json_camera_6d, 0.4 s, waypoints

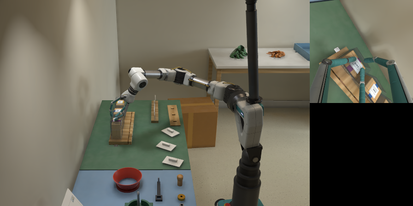R -252 85 2149, -56 74 37, -38 -63 67, 31, tips 0 -25 199, 13 8 197, -19 15 199. Base. Camera 1156, 0 -90 -43
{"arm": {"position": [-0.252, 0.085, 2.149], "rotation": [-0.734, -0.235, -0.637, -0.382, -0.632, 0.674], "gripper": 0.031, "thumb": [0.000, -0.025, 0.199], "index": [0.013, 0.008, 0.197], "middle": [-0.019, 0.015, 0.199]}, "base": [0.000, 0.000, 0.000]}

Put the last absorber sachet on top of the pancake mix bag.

{"arm": {"position": [-0.252, 0.088, 2.151], "rotation": [-0.734, -0.236, -0.637, -0.382, -0.632, 0.674], "gripper": 0.016, "thumb": [0.000, -0.020, 0.197], "index": [0.014, 0.009, 0.197], "middle": [-0.014, 0.009, 0.197]}, "base": [0.000, 0.000, 0.000]}
